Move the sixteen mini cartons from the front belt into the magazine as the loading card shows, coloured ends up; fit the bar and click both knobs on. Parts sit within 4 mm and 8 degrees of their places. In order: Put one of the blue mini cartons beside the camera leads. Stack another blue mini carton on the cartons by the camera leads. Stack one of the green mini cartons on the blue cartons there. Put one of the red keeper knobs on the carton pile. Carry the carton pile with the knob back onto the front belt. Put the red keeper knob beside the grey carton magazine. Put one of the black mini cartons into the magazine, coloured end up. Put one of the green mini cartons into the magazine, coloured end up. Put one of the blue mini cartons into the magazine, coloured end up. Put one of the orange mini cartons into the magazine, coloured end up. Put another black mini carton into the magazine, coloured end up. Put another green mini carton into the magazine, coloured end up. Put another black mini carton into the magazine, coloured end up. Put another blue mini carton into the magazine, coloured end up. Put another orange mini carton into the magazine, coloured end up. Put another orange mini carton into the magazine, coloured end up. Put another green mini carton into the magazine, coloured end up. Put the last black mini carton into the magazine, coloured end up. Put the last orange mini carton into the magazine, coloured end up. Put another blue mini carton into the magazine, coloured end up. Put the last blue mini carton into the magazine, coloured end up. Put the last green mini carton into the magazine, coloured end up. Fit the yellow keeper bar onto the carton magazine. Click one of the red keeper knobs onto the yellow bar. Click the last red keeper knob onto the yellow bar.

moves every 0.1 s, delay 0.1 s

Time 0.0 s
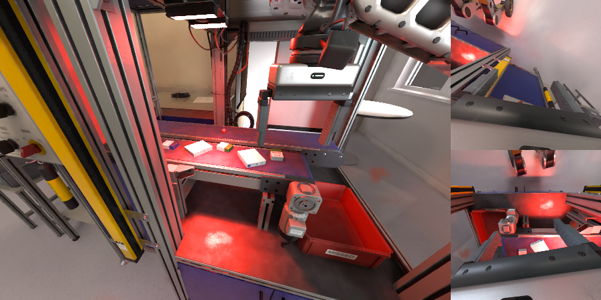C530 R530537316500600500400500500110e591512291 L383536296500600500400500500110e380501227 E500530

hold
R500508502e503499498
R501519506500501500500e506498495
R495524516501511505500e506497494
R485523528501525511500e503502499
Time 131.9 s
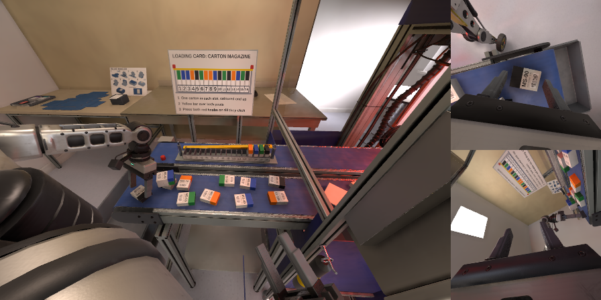C538 R520582282459474588453588504057e594591185 L422614336482594471414500551074e389541299 E536538

L507474497501536504500
L508487494501549506500
L508494492499555509500
L507495493498555511482
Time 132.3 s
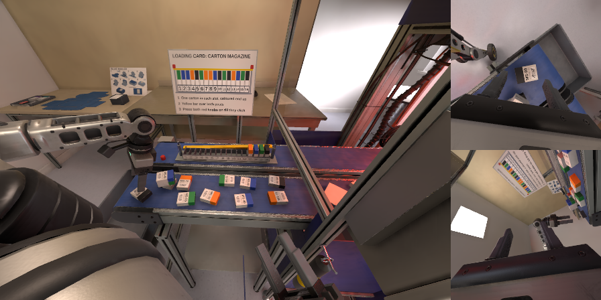C538 R520582282459474588453588504057e594591185 L425603335467593485448495586074e388541298 E536538

L507496494498554513500e501498502
L506499495498552514500
L504508497498541511500
L501518499498528508500
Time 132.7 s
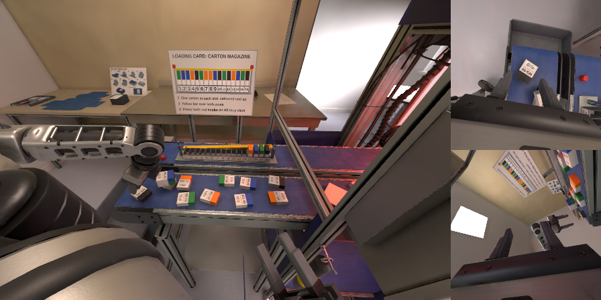C538 R520582282459474588453588504057e594591185 L428602332451585518526495596056e389539299 E536538

L499519501499514504500
L498515501
L499508500500500500500
hold
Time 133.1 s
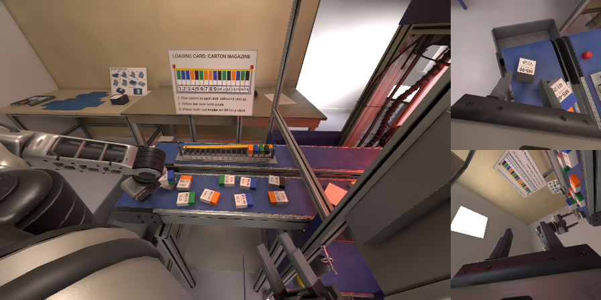C538 R520582282459474588453588504057e594591185 L428609332451582529551500586056e389538300 E536538

hold
hold
L498507502
L496514503
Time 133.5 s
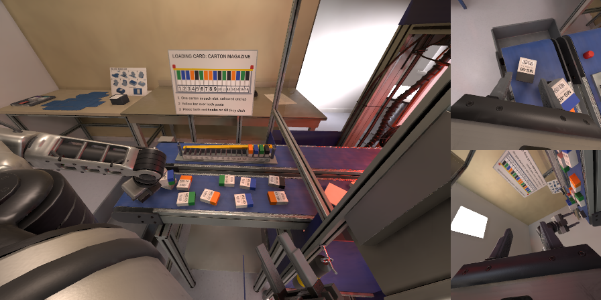C538 R520582282459474588453588504057e594591185 L428609332451582529551500586056e390538301 E536538

L494519504
L494519504500499500500
L495516503
L496513502
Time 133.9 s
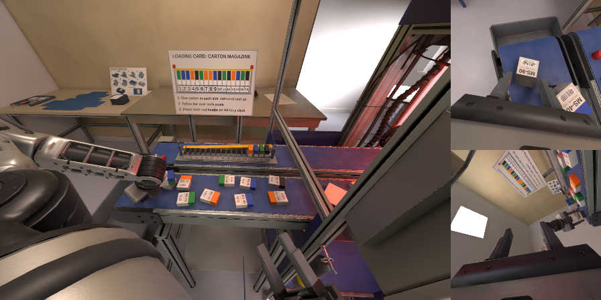C538 R520582282459474588453588504057e594591185 L426617334450582529550500587056e391538303 E536538

L498508501
hold
hold
L500500500500500500484
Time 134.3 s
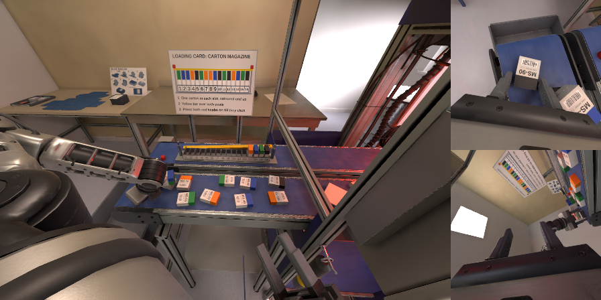C538 R520582282459474588453588504057e594591185 L425620334450582529550500587056e392539304 E536538

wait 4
L500500500500500500495
hold
hold
L500486500
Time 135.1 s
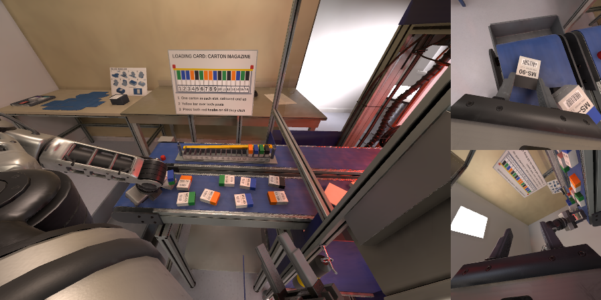C538 R520582282459474588453588504057e594591185 L425620334450582529550500587043e392539304 E536538

L501471501e490501481
L504457503499499499500
L510452506498499498500
L526461516496497494500
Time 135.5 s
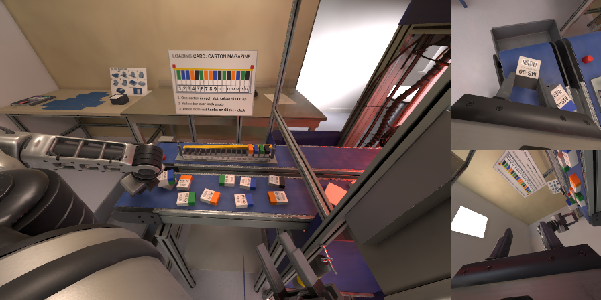C538 R520582282459474588453588504057e595591185 L426606335451583528549500587043e388539298 E536538

L543475526494496490500
L552482532492495487500
L554484532492495485500
L555485531493495483500
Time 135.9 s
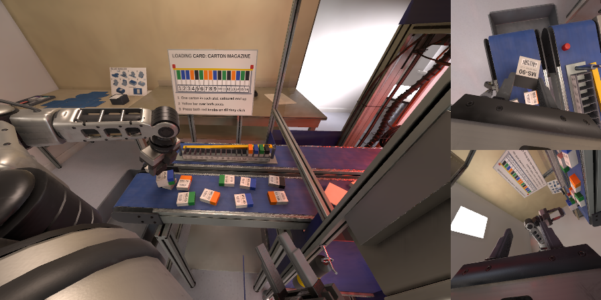C538 R520582282459474588453588504057e594591184 L444595346463592516544501590043e395538309 E536538

L555487530493494482500
L556488531493494480500e528489524
L557489532493494477500
L558490532493493475500
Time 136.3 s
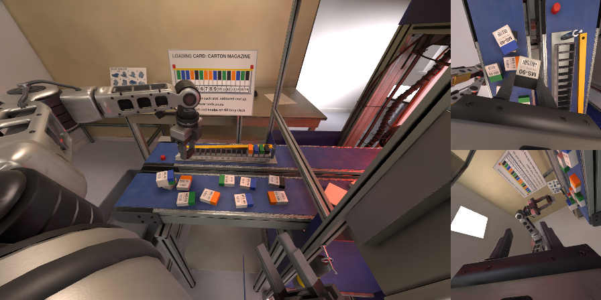C538 R520582282459474588453588504057e594591185 L468590359489599504536501593043e408535323 E536538

L559493531492492473500
L560494532493491470500
L560496533493490467500
L561497533493489463500
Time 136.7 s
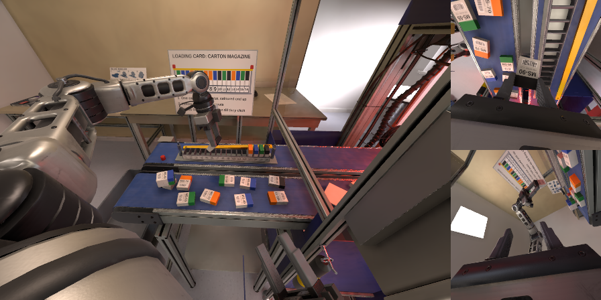C538 R520582282459474588453588504057e594591185 L493586372530595493525499597043e420534331 E536538

L560500532494488460500e517520508
L551506529495489463500e515524505
L540512524496490469500e515527504
L523517514498493482500
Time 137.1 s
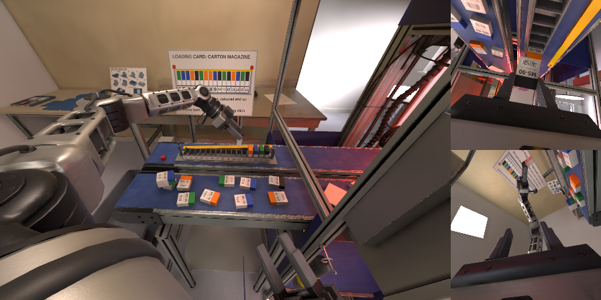C538 R520583282459474588453588504057e594591185 L517587385575566493509500600043e428542334 E536538

L508517505
L500511500
L499505499500500500500
hold
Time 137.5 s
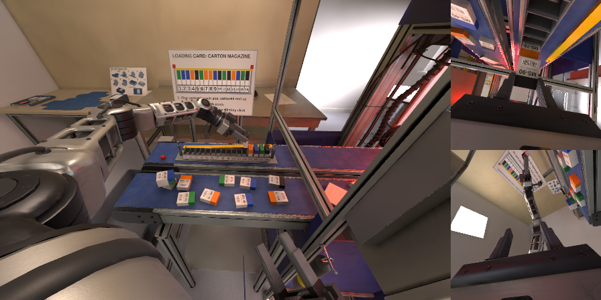C538 R520582282459474588453588504057e594591185 L521592388582557496505500600043e431548335 E536538

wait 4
L500501499
hold
hold
hold
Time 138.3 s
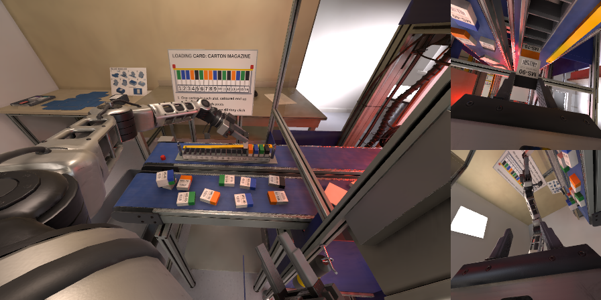C538 R520582282459474588453588504057e594591185 L521592387582557496505500600043e431548335 E536538

L499511501
L499521501
L500525500
L501523501
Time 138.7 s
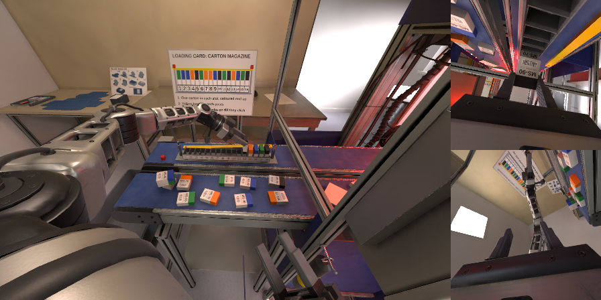C538 R520582282459474588453588504057e594591185 L521598387582557496505501600043e432550335 E536538

L500521500
L500518500
L500515500
L500513500
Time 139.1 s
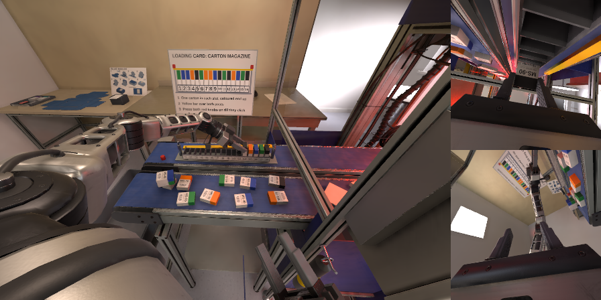C538 R520582282459474588453588504057e594591185 L521606387582557496505500600043e434555334 E536538

L500508500
hold
hold
L500501500500500500514
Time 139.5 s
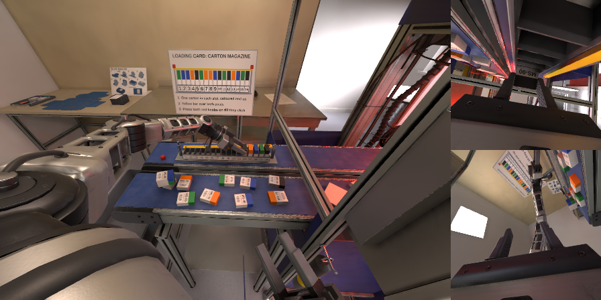C538 R520582282459474588453588504057e594591185 L521609388582557496505500600043e435556334 E536538

L500501500500500500513
L500500500
hold
L499497500
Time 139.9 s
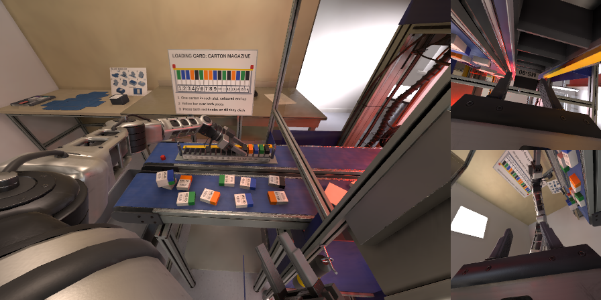C538 R520582282459474588453588504057e594591185 L521609387582557496505500600056e435556334 E536538

L495487500e494491501
L489477499500500502500e486482500
L479473489500500512500
L469477476500500523500
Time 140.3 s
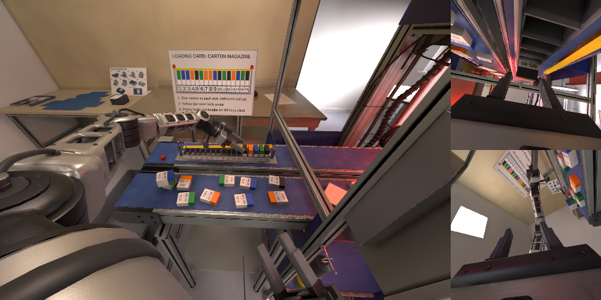C538 R520582282459474588453588504057e594590185 L518603387580560496505500600056e432553334 E536538

L463487461499499535500
L459499451499498545500
L457505447499497549500
L456505447500497548500e509481504
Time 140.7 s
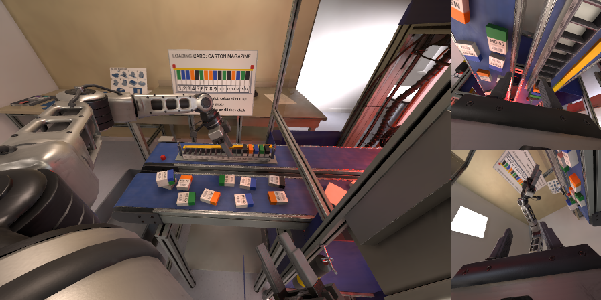C538 R520582282459474588453588504057e594591185 L502599369538592496502503600056e422538332 E536538

L456505446499497547500e519484508
L457504446499497546500e528489511
L459504445499497546500e536496513
L462504447499497543500e539500513
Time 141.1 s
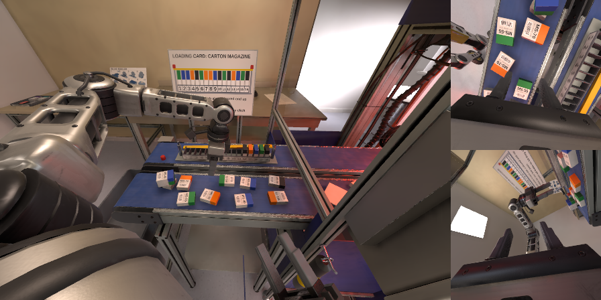C538 R520582282459474588453588504057e594591185 L484601347474596496495503600056e428532334 E536538

L470512459499498533500
L479520474499499521500
L487520487499500511500
L494515495
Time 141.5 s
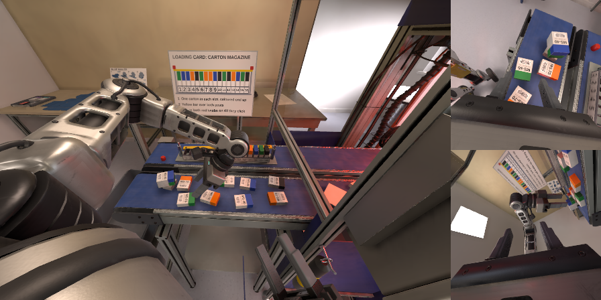C538 R520583282459474588453588504057e594591185 L472608332437578494491500600056e441535338 E536538

L499508499500500500500
hold
L500500500
hold
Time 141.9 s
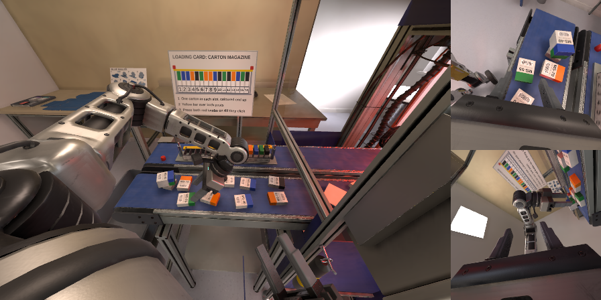C538 R520583282459474588453588504057e594591185 L472611331436577495491500600056e442537338 E536538

L499501499
L496510499
L492520499
L490524499500499500500
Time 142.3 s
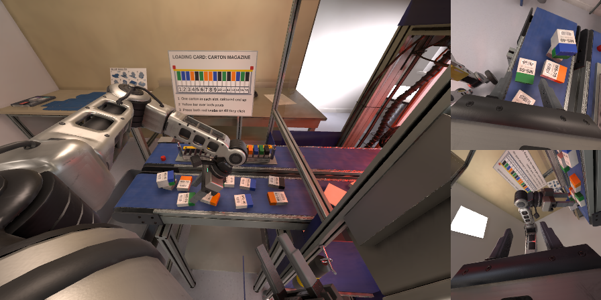C538 R520583282459474588453588504057e594591185 L470613331436577494491500600056e441538338 E536538

L491522499
L495513499
L498504500
hold
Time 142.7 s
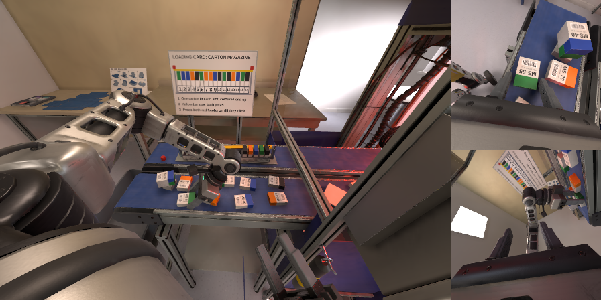C538 R520583282459474588453588504057e594591185 L467621330436577494490500600056e440542338 E536538

L500500500500500500484
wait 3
L500500500500500500495
hold
hold
L500487500
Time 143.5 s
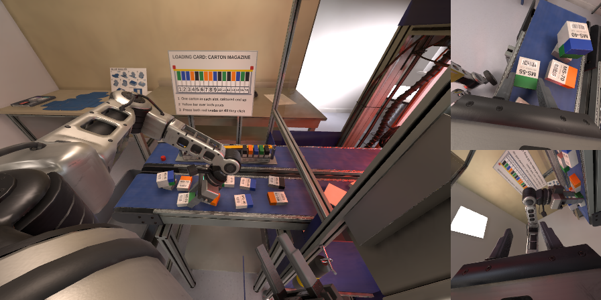C538 R520583282459474588453588504057e594591185 L467621331436577494490500600043e440542338 E536538

L502474502500500499500e494485500
L510467512499500492500
L519467523498501485500
L528471534497502477500
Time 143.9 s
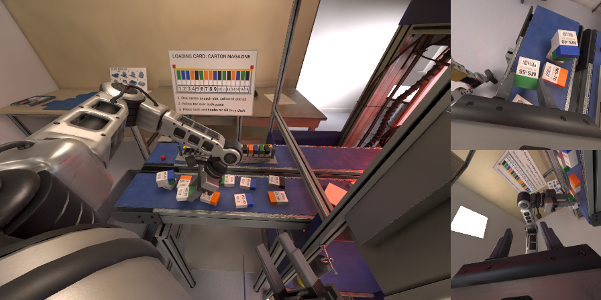C538 R520582282459474588453588504057e594591185 L469611333440580494491501600043e437536338 E536538

L535478542497502471500
L539481546498502467500
L540482547499502464500e485497494
L540482548500501462500
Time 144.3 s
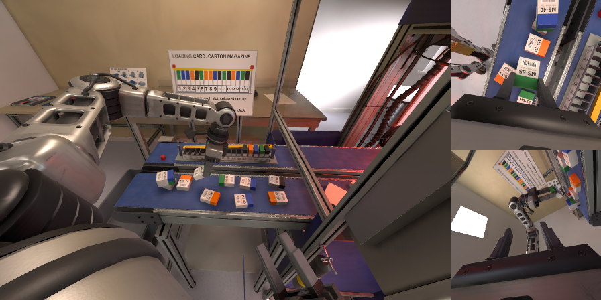C538 R520582282459474588453588504057e594591185 L483600349475597491495508600043e429533335 E536538

L541483549501501461500
L541485549502501459500
L541485550503501457500
L538486549504500456500
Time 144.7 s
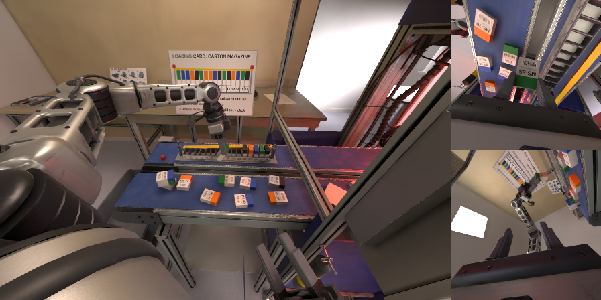C538 R520582282459474588453588504057e594591185 L500593369531595491503509600043e425535333 E536538

L533490545505499459500
L522503529504499474500e509519502
L512514512502499489500e508511502
L505512501
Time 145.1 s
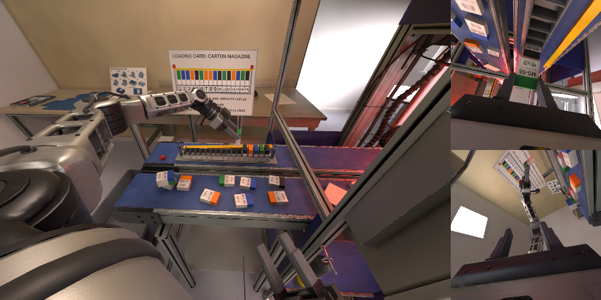C538 R520583282459474588453588504057e594591184 L513589387575566495506501600043e427544334 E536538

L501506499
hold
hold
hold
hold
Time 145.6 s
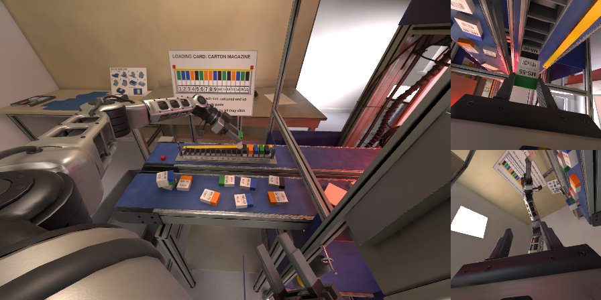C538 R520583282459474588453588504057e594591185 L515593388576564496505500600043e428545334 E536538

L501511500
L501521500
L501526500
L501524501
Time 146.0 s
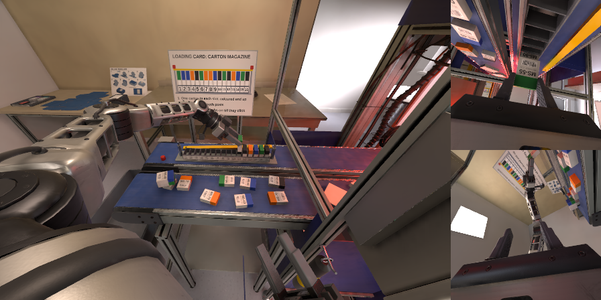C538 R520583282459474588453588504057e594591185 L515598388576564496505500600043e429547334 E536538

L501521500
L500517500
L500515500
L500514500
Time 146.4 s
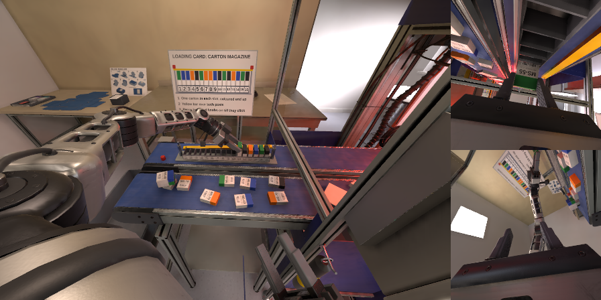C538 R520583282459474588453588504057e594591185 L515607388576564496505500600043e431551334 E536538

L500508500
hold
hold
L500500500500500500515
L500501500500500500513
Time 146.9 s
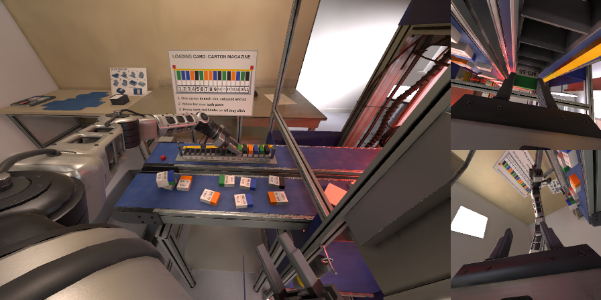C538 R520583282459474588453588504057e594591185 L515610388576564496505500600043e432553334 E536538

hold
L500500500
L497492500
L493480501
